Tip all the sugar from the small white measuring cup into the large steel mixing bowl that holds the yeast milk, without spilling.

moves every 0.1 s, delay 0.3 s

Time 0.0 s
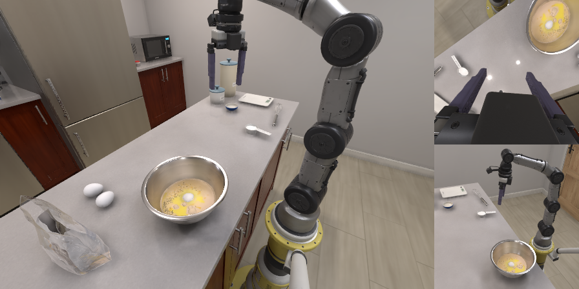C535 R506545393498600507410501457080e556509342

hold
R501501502500502500500
R503503505501506501500
R506507510502512502500
R510510516503519503500
R513514523504527505500
R516518529505534507500
R518521531505538508500
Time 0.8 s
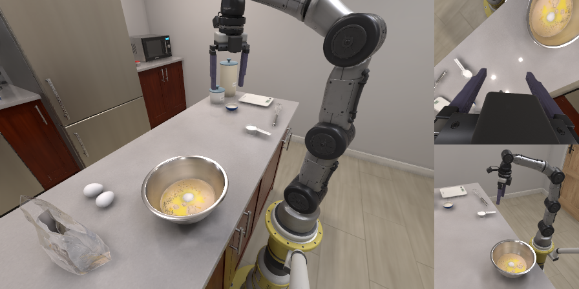C535 R507547396497600509405500470080e557509341

R519522532505539509500
R518523533505540511500
R518524532505540512500
R518524531504539513500
R518524531504538514500
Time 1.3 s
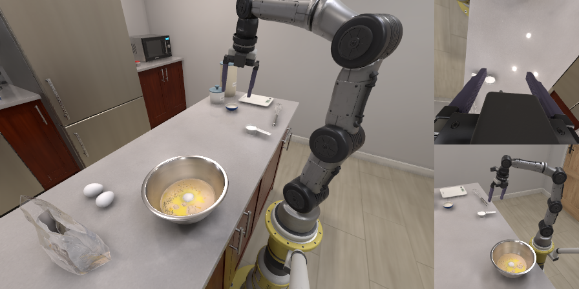C535 R517558412492597521407485535080e560509339

R518525531503538515500
R518526531503538516500
R517526530503537517500
R516526529502537518500
R517527529501536520500
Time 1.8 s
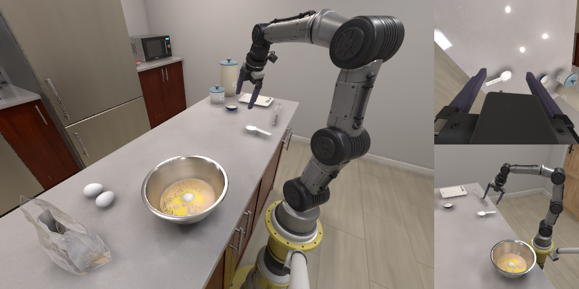C535 R527571429487593535461463584080e560510339

R517528529501536521500
R516528529501535521500
R515529528501534522500
R515530526500533523500
R514530524500532523500
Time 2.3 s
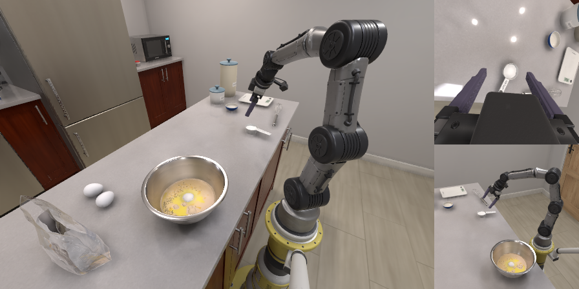C535 R536586445482586548537461584080e559511345

R512528521500529522500
R510524516500524519500
R507518511500517514500
R503511507500510509500
R501506503500505504500
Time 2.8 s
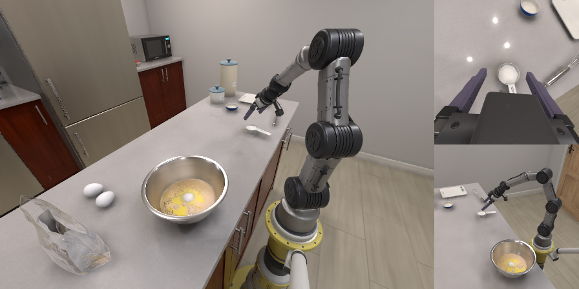C535 R543602458479578559588489546080e559515358

hold
R500500500
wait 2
R500504501
R500509503
R500518507
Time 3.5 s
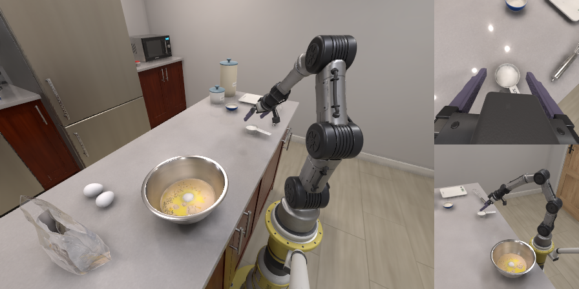C535 R545607461479576562594499533080e560518362

R500528510500501501500
R499530511
R498526510500500500500
R498520508
R498514505
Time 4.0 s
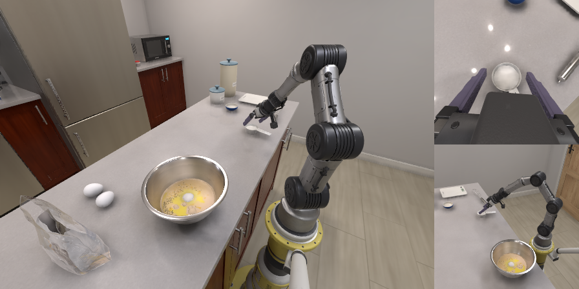C535 R545616464479576562595500532080e560523367

R499507503
hold
hold
R500500499500500500460
R500500500500500500460
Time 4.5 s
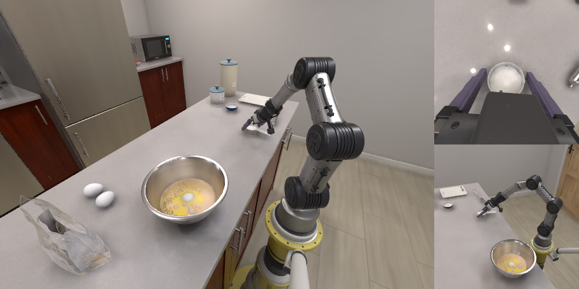C535 R544624468479576562595500533080e559530372

R500500500500500500460
R500501500500500500460
R500500500500500500490
R500500500500500500490
R499500500500500500490
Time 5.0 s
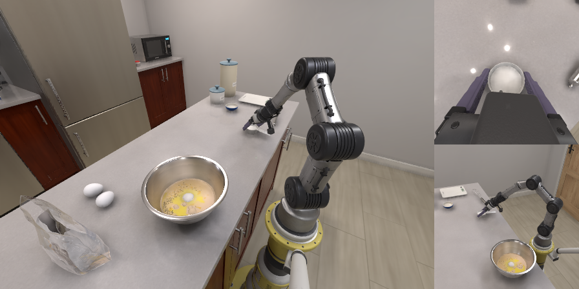C535 R544624468479576562595500533067e559530372

hold
hold
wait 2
R500495500
R500488499
R497478495500499500500
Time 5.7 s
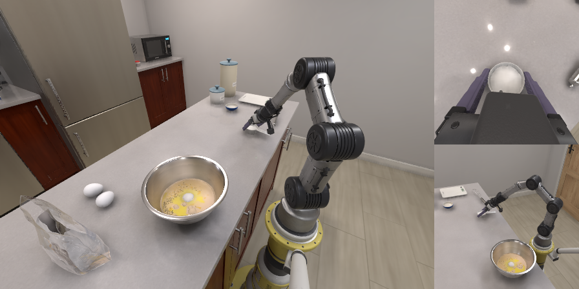C535 R544624468479576562595500533066e559530372

R494469490500498500500
R488463480500495500500
R481462470500492500500
R476465462500489500500
R473470456499487500500e501483458
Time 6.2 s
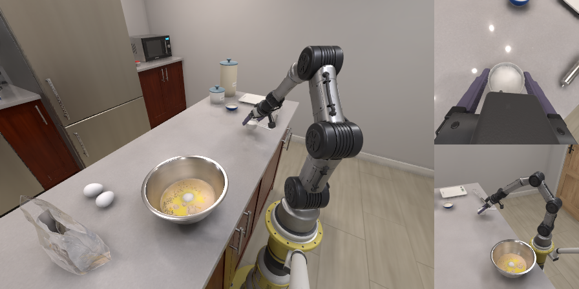C535 R541611463476576561593500536066e559521365

R471475452499484500500
R469480450500482500500
R469483449500480500500
R468486448499478500500
R468488447499476501500
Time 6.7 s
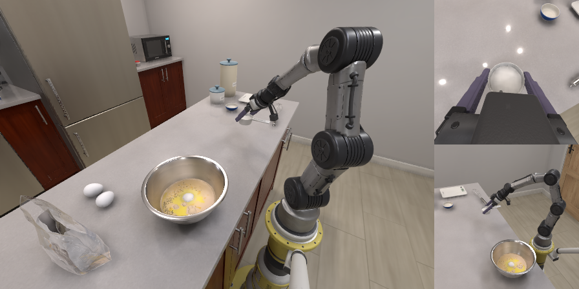C535 R528596442464576554583499556066e560514347

R468489446500475501500
R468491446500475500500
R467493447500475500500
R468495446499475501500
R468495445499475501500
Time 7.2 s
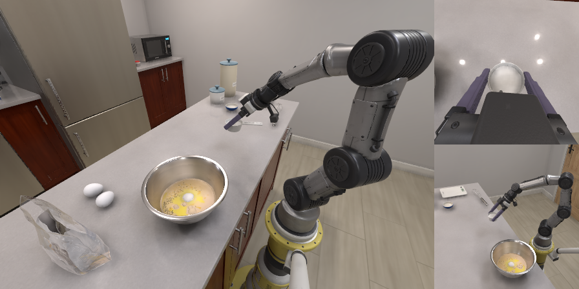C535 R511590413445576535553499585066e563514328

R468496445500476501500
R468497445500477500500
R469498445499478500500
R469499445499479501500
R469500446499481501500
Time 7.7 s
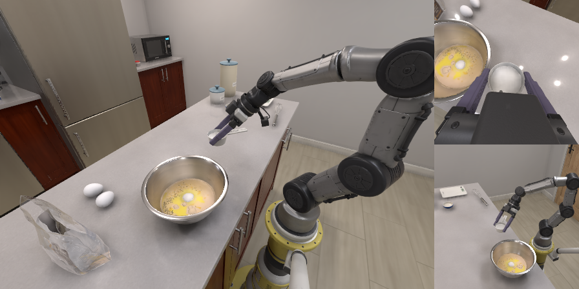C535 R494587384435576508512499599066e571515321

R471500449499483501500
R475500456499487501500
R479501465500490501500
R485501475500493501500
R490500484
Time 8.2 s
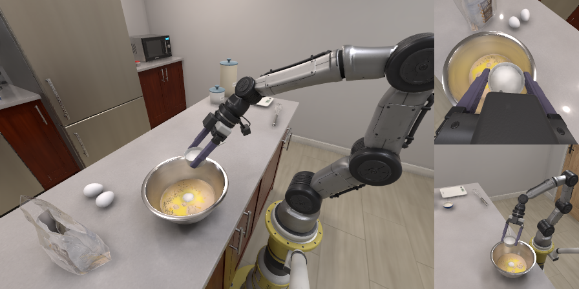C535 R478587356437576485477500597066e576515327

R495500492499499500500
hold
R499500500500499500500
hold
hold
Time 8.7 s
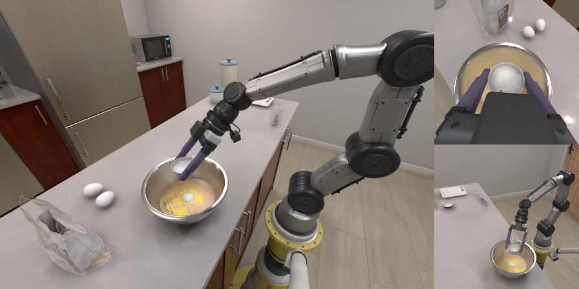C535 R473588346438576480470500595066e575515332

hold
hold
hold
R501500500500503497500
R501500500499506494500
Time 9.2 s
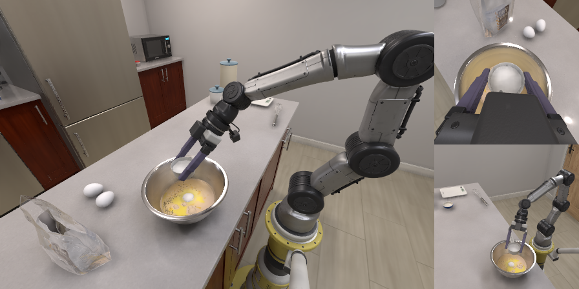C535 R472588346438576480469500595066e574515332

R501501501498509490500
R502502501497513486500
R503503501494517481500
R504503501492520478500
R504504500490521478500
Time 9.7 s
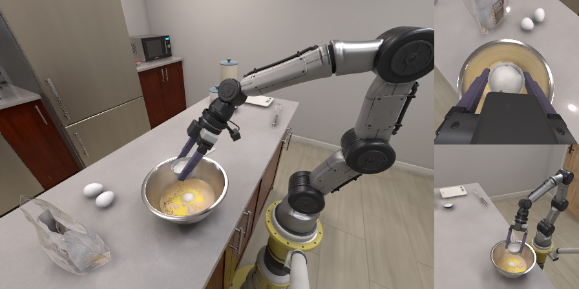C535 R473588346445582484480505598066e573513334

R504504499488521478500
R504504499486521479500
R504504499485521481500
R503503498485520483500
R502502497484519484500
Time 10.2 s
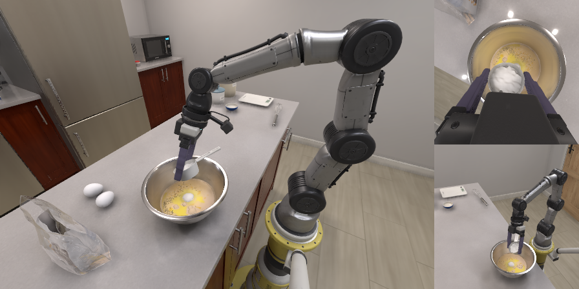C535 R475590346476596483522523595066e560511338

R501501497484519487500
R500501497484518488500
R500500497483517490500
R500500497482517491500
R500499498482517492500
